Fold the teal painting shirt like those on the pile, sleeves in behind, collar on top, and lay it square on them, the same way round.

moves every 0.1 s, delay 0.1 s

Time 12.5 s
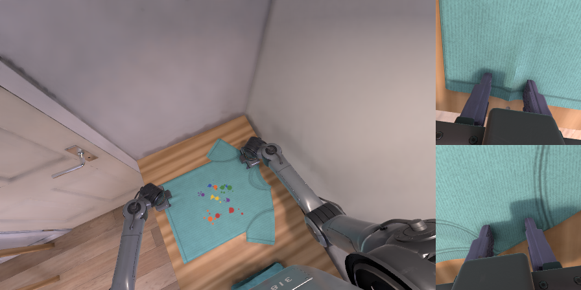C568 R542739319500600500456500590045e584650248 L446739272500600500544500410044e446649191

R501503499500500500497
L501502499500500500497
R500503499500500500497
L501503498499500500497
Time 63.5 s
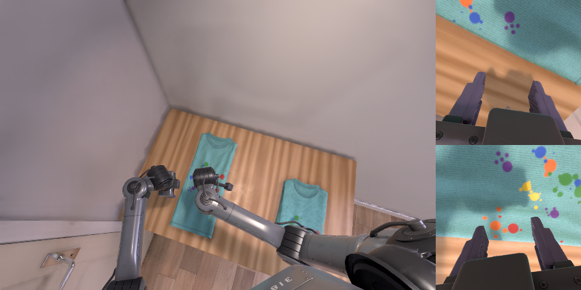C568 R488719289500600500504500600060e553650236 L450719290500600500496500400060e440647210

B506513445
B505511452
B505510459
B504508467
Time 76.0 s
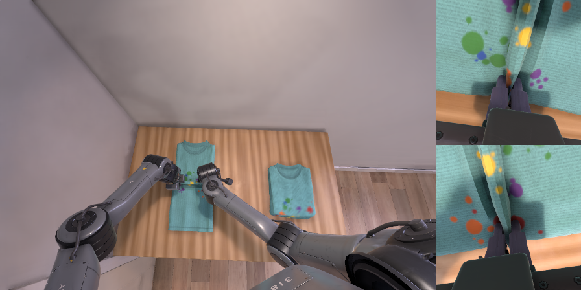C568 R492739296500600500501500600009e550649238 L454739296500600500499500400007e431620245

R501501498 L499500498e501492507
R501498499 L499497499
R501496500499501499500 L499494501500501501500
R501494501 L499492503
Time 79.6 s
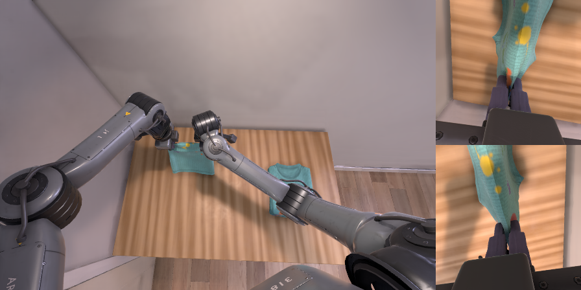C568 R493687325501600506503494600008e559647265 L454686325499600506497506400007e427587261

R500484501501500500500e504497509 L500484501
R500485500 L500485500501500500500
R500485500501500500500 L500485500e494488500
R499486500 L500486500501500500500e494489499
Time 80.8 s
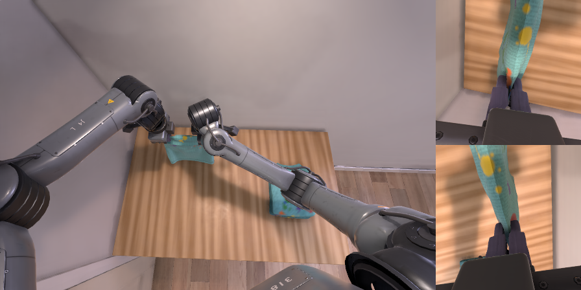C568 R492669325501600510503490599008e562643275 L454669326500600509497509400007e420576260

R500496500501500500500
hold
L500500500
hold
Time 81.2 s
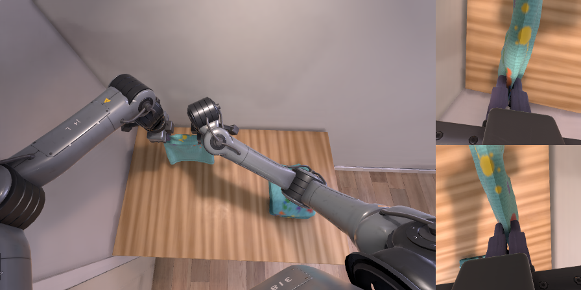C568 R493668325501599510503490599008e562643276 L455668326500599510497510401007e419576259

hold
hold
hold
hold
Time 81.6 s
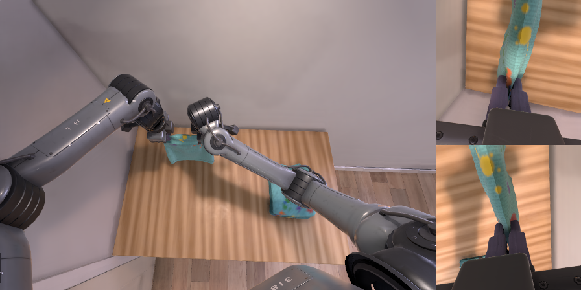C568 R492668325501599510503490599008e562643276 L455668326500600510497510401007e419576259

hold
hold
hold
hold
hold
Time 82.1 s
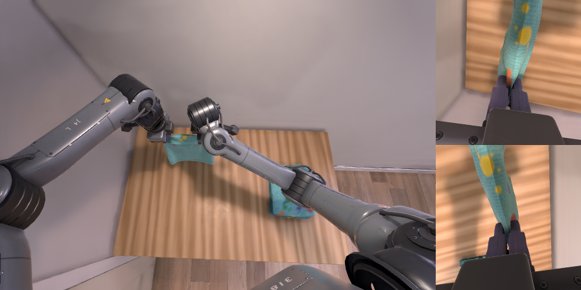C568 R492668325501599510503490599008e562643276 L455668326500600510497510401007e419576259

hold
hold
B500499500
B497495500
B493487500
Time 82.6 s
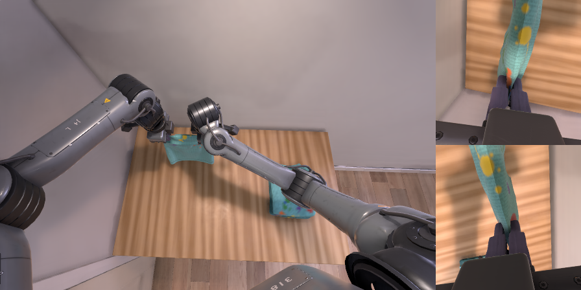C568 R493668325501599510503490599008e562643276 L455668326500600510497510401007e419576259

B489479500
B485471500
B481464500
B477458500
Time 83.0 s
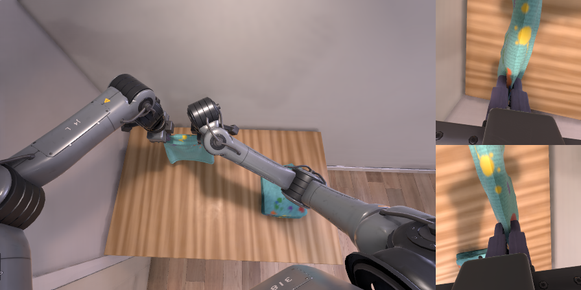C570 R491670319501599510505490599008e558644268 L453669320500600510495510401007e414577255

B474453499
B472448499
B470444500
B469441500
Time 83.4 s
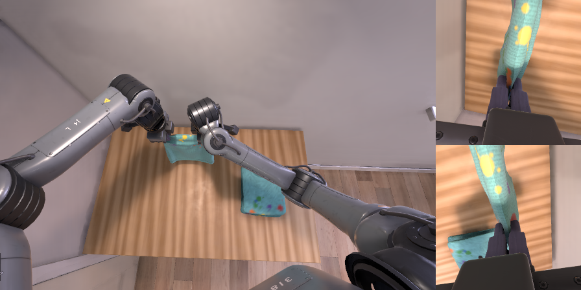C569 R493666323501599510504490599008e559641274 L455666324500600510496510401007e415574259

B468440500
B467440499
B467440499
B468441500
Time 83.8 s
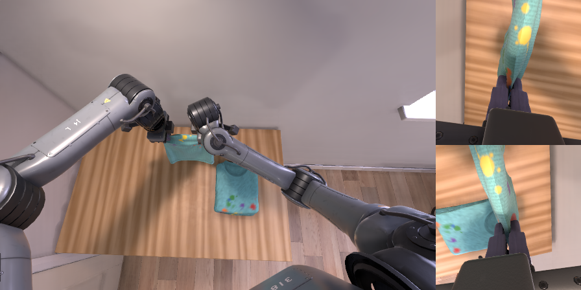C569 R496668319501599510505490599008e561643269 L458668321501599510495510401007e417576256

B470444500
R499500500 B472448500
B475452500
B477457499
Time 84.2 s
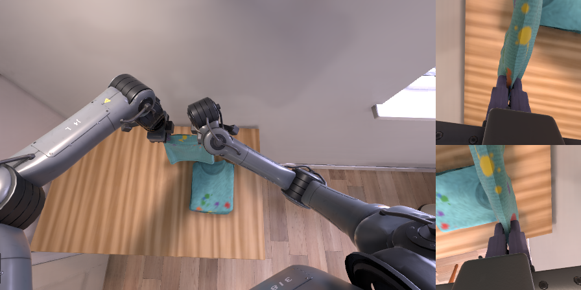C568 R495666324501599510506490599008e560641273 L457666326501600510494510401007e416574261

B480464499
B484471500
B489478500
B493486500
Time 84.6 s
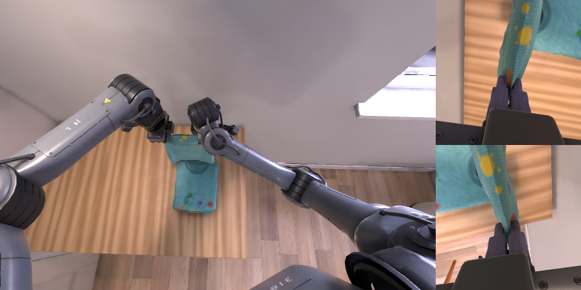C569 R492665322501599510504490599008e560640272 L454665323500600510496510401007e416573257

B496494500
hold
hold
hold
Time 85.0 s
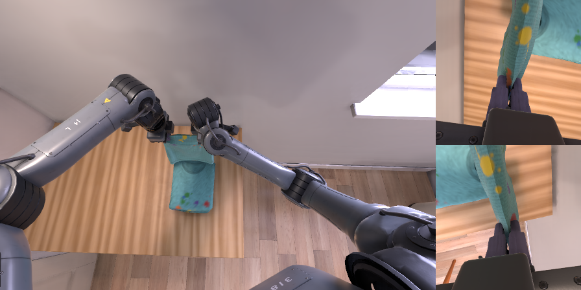C569 R492667321501599510504490599008e562642272 L455667322500600510496510401007e419575257

hold
hold
hold
hold
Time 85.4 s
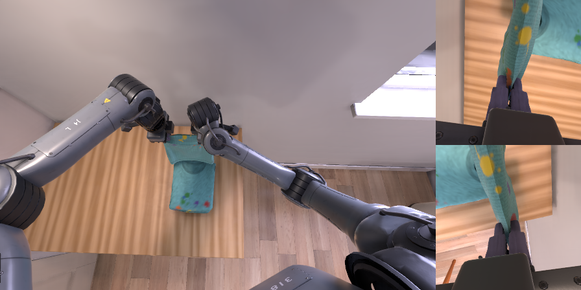C569 R493667321501599510504490599008e562642272 L455667322500600510496510401007e419575257

hold
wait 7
R500502503 L500502503
R500505506501500500500 L500505506501500500500
R501507507 L501507507
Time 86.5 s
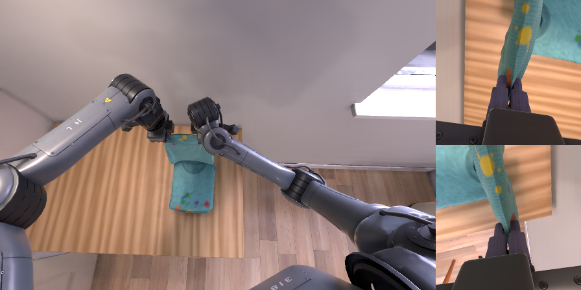C569 R493668322501599511504489599008e562642272 L455668323500599510496510401007e419575257

R501507506501500500500 L501507506501500500500
R500507506 L500508506502500500500
R500508506502500500500 L500508506
R500509505 L500509505
